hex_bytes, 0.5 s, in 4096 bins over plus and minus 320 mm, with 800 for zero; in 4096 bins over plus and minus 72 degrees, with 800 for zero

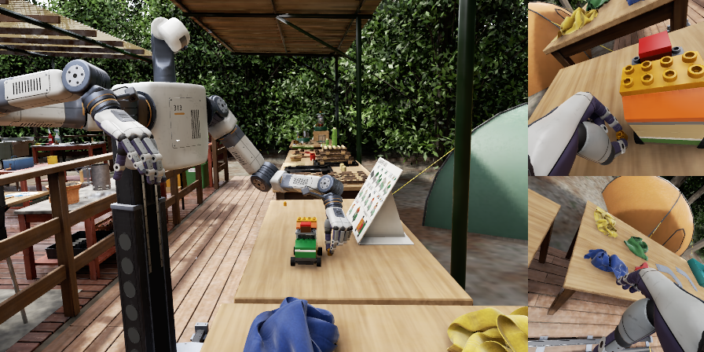R -259 112 803, 0 100 0, 88 0 -47, 96, tips 15 -12 123, 21 106 124, 4 106 125, -13 107 122, -28 104 102. L 203 446 1276, -20 98 -7, -30 0 95, 5, tips 15 -31 124, 16 -57 125, 6 -44 72, -10 -40 64, -21 -39 56. Base. Camera 468, -1 15 99, 100 4 0

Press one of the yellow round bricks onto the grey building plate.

800800800800800800000800800800800800800800800800800800800800800800820801770800800800FFF8008008008018068018017FF7E68018017E67FE7F97F2800800800
